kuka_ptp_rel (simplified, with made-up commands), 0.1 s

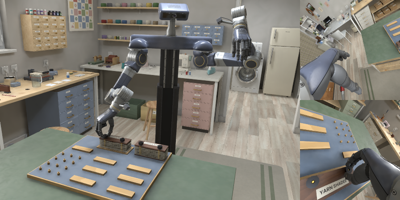R joints 42 39 -59 87 -3 -98 75, 536 -321 914, 1 0 -100, 48 -88 0, 17, tips 14 30 124, 24 61 125, 6 64 126, -10 43 56, -22 42 51. L joints 60 100 -32 91 80 -115 26, 442 325 1332, 0 0 -100, -100 0 0, 96, tips 15 12 123, 21 -106 124, 4 -106 125, -13 -107 122, -28 -104 102. Torso joints 637. Base. Camera 1756 -21 1482, -96 -6 -29, -7 100 3

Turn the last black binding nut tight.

R: PTP_REL {A1 0.07, A2 0.04, A3 0.12, A4 -0.12, A5 0.25, A6 0.18, A7 -0.16}
R: GRIP(21.3)
R: SET_thumb({thumb_x -0.2, thumb_y -1.3, thumb_z 0.0})
R: SET_index({index_x -0.3, index_y 1.3, index_z 0.0})
R: SET_middle({middle_x 0.0, middle_y 1.5, middle_z 0.2})
